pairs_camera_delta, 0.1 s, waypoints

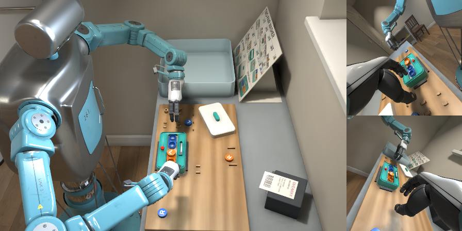R -13 218 1147, 6 55 84, 45 -76 46, 34, tips 15 22 124, 24 71 125, 6 71 125. L 4 -5 1396, 4 84 55, -2 -55 84, 55, tips 15 -11 124, 24 -79 125, 6 -84 125. Base. Camera 1067, -5 -73 -68

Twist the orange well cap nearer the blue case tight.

R: position x=+1 y=-1 z=+0 rotation rx=-0.1 ry=+0.1 rz=+0.2 grip=+1 thumb thumb_x=+0 thumb_y=+0 thumb_z=+0 index index_x=+0 index_y=+0 index_z=+0 middle middle_x=+0 middle_y=+1 middle_z=+0 | L: position x=-4 y=+36 z=-31 rotation rx=+3.4 ry=+12.0 rz=+8.0 grip=-21 thumb thumb_x=+0 thumb_y=-11 thumb_z=+0 index index_x=+0 index_y=+7 index_z=+0 middle middle_x=+0 middle_y=+12 middle_z=+0 | base forward=+0 left=+0 turn_left=+0.0
